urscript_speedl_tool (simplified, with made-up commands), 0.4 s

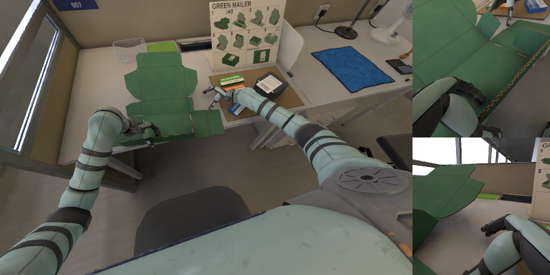R 32 536 487, -71 69 -12, -30 -15 94, 81, tips 13 -9 104, 18 88 105, 3 90 105. L -187 527 251, 33 88 -34, -11 -32 -94, 46, tips 13 -8 104, 18 -67 105, 4 -67 104. Base. Head -16 53. Camera 553, 4 89 45, 100 -5 0

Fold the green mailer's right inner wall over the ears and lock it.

right: speedl(in_tool([0.010, 0.001, -0.013, -0.01, 0.00, 0.01]), a=5)
right: rq_move(0)
right: set_thumb([-0.001, -0.001, -0.003])
right: set_index([0.000, 0.000, 0.000])
right: set_middle([0.000, 0.000, 0.000])
left: speedl(in_tool([-0.003, 0.000, -0.001, -0.01, -0.01, 0.01]), a=5)
left: rq_move(106)
left: set_thumb([0.000, 0.000, 0.000])
left: set_index([0.000, 0.000, 0.000])
left: set_middle([0.000, 0.000, 0.000])
set_base([0.000, 0.000, 0.000])
set_head([0.00, 0.00])
